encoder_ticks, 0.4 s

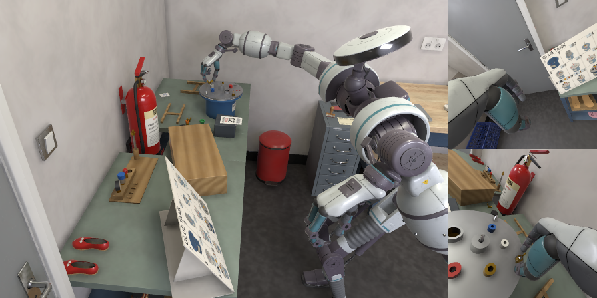R joints 60 84 -23 66 111 -69 -51, 638 -809 179, 3 1 -100, 90 43 3, 18, tips 21 32 154, 22 86 155, 8 54 93. L joints 6 68 73 127 79 -108 26, 416 593 383, 0 0 -100, -97 -26 0, 40, tips 21 -27 153, 30 -88 155, 6 -88 154. Torso joints 401. Base. Camera 721 1152 1006, -8 -83 -56, -100 7 3
2733,3004,1791,2801,3314,1265,1468,18,21,32,154,22,86,155,8,54,93,2118,2823,2880,3490,2947,822,2338,40,21,-27,153,30,-88,155,6,-88,154,401,0,0,2048

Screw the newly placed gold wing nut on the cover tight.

2790,2981,1762,2770,3312,1219,1409,11,21,37,154,23,79,155,8,54,92,2117,2825,2879,3489,2946,823,2339,41,21,-27,153,30,-88,155,6,-88,154,401,0,0,2048
